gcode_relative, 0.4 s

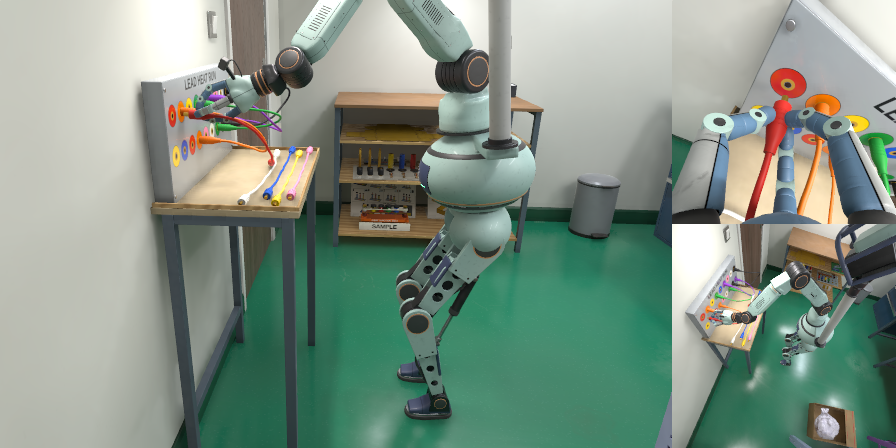R 652 283 1046, 91 1 -42, 3 -100 4, 14, tips 0 -19 145, 8 5 144, -12 10 146. Base. Camera 273 1530 1245, 4 -93 -36, -100 -4 1

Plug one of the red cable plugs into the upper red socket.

G91 G1 X19.8 Y3.3 Z-1.4 A-0.2 B1.9 C-1.8 S12.4
